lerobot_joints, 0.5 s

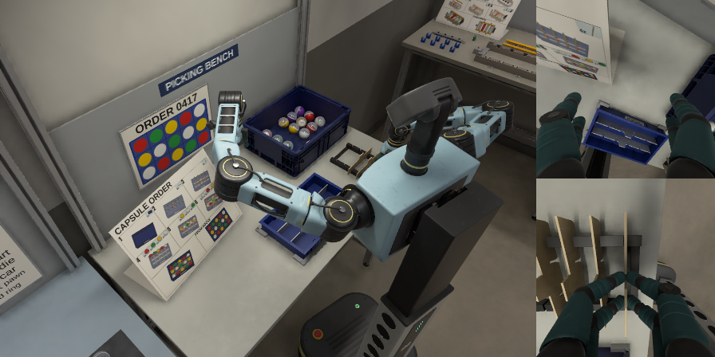R joints 59 86 -82 132 -107 75 33, 330 -312 59, 0 0 -100, -97 -25 0, 0, tips 19 -6 130, 19 7 131, -19 7 131, -19 -7 130. L joints 107 43 -101 78 -78 93 -16, 551 254 250, 0 0 -100, 64 -77 0, 112, tips 19 66 131, 19 -66 131, -19 -66 131, -19 66 131. Torso joints 761. Base. Camera -332 703 1160, 58 -38 -72, -55 -83 0
{"right_j1.pos": 59.2, "right_j2.pos": 86.3, "right_j3.pos": -82.1, "right_j4.pos": 131.9, "right_j5.pos": -107.4, "right_j6.pos": 74.6, "right_j7.pos": 33.3, "right_grip.pos": 0, "right_thumb_x.pos": 18.6, "right_thumb_y.pos": -6.5, "right_thumb_z.pos": 130.5, "right_index_x.pos": 18.6, "right_index_y.pos": 7.1, "right_index_z.pos": 130.5, "right_middle_x.pos": -18.6, "right_middle_y.pos": 6.9, "right_middle_z.pos": 130.8, "right_ring_x.pos": -18.6, "right_ring_y.pos": -6.8, "right_ring_z.pos": 130.3, "left_j1.pos": 107.1, "left_j2.pos": 42.9, "left_j3.pos": -101.1, "left_j4.pos": 78.1, "left_j5.pos": -78.1, "left_j6.pos": 93.2, "left_j7.pos": -16.1, "left_grip.pos": 100, "left_thumb_x.pos": 18.5, "left_thumb_y.pos": 65.8, "left_thumb_z.pos": 130.9, "left_index_x.pos": 18.6, "left_index_y.pos": -66.0, "left_index_z.pos": 131.0, "left_middle_x.pos": -18.6, "left_middle_y.pos": -65.7, "left_middle_z.pos": 130.9, "left_ring_x.pos": -18.6, "left_ring_y.pos": 66.2, "left_ring_z.pos": 131.0, "t1.pos": 761.0, "forward.pos": 0.0, "left.pos": 0.0, "turn_left.pos": 0.0}

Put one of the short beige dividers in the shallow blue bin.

{"right_j1.pos": 71.2, "right_j2.pos": 70.6, "right_j3.pos": -79.8, "right_j4.pos": 138.8, "right_j5.pos": -99.8, "right_j6.pos": 89.5, "right_j7.pos": 34.8, "right_grip.pos": 0, "right_thumb_x.pos": 18.6, "right_thumb_y.pos": 5.5, "right_thumb_z.pos": 124.9, "right_index_x.pos": 18.6, "right_index_y.pos": -10.3, "right_index_z.pos": 121.1, "right_middle_x.pos": -18.6, "right_middle_y.pos": -11.4, "right_middle_z.pos": 121.3, "right_ring_x.pos": -18.6, "right_ring_y.pos": 10.3, "right_ring_z.pos": 121.0, "left_j1.pos": 107.2, "left_j2.pos": 42.8, "left_j3.pos": -101.0, "left_j4.pos": 77.9, "left_j5.pos": -78.0, "left_j6.pos": 93.4, "left_j7.pos": -16.2, "left_grip.pos": 100, "left_thumb_x.pos": 18.5, "left_thumb_y.pos": 65.8, "left_thumb_z.pos": 130.9, "left_index_x.pos": 18.6, "left_index_y.pos": -66.3, "left_index_z.pos": 130.8, "left_middle_x.pos": -18.6, "left_middle_y.pos": -65.5, "left_middle_z.pos": 131.2, "left_ring_x.pos": -18.6, "left_ring_y.pos": 66.4, "left_ring_z.pos": 131.0, "t1.pos": 759.1, "forward.pos": 0.1, "left.pos": 0.1, "turn_left.pos": 0.0}
